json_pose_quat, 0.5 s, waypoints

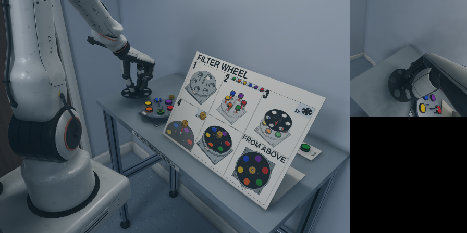R 568 190 925, -1 -1 -100, 100 -7 -1, 15, tips 22 48 176, 33 88 178, 9 81 178, -14 60 80, -31 59 72. Base. Camera -191 -490 1408, 71 46 -53, 55 -84 0
{"arm": {"position": [0.568, 0.190, 0.925], "rotation": [0.002, -0.730, -0.683, 0.008], "gripper": 0.015, "thumb": [0.022, 0.048, 0.176], "index": [0.033, 0.088, 0.178], "middle": [0.009, 0.081, 0.178], "ring": [-0.014, 0.060, 0.080], "little": [-0.031, 0.059, 0.072]}, "base": [0.000, 0.000, 0.000]}

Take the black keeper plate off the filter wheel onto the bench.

{"arm": {"position": [0.567, 0.195, 0.884], "rotation": [0.003, -0.730, -0.684, 0.001], "gripper": 0.000, "thumb": [0.022, 0.061, 0.172], "index": [0.032, 0.080, 0.176], "middle": [0.008, 0.074, 0.174], "ring": [-0.015, 0.061, 0.079], "little": [-0.030, 0.059, 0.072]}}
